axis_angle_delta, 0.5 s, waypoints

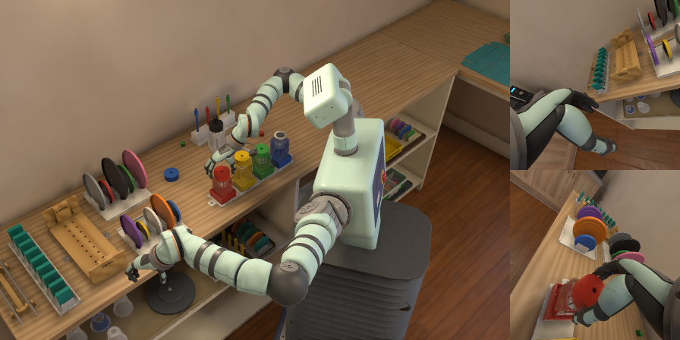R 472 -58 115, 0 -1 -100, 86 50 -1, 64, tips 12 1 105, 20 78 105, 5 78 105. L 484 464 201, 0 0 -100, -99 -14 0, 60, tips 13 -3 104, 20 -75 105, 6 -76 105. Base. Camera -23 1183 1361, 21 -70 -68, -96 -29 0

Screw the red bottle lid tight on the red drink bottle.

right position: 0.1 0.1 0.0; rotation: 0.01 -0.01 1.00 55.8; gripper: 6.4; thumb: 0.0 0.0 0.0; index: 0.0 0.0 0.0; middle: 0.0 0.0 0.0
left position: 0.0 0.0 0.0; rotation: 0.77 0.53 0.36 0.1; gripper: 6.1; thumb: 0.0 0.0 0.0; index: 0.0 0.0 0.0; middle: 0.0 -0.1 0.0
base: 0.0 0.0 0.0
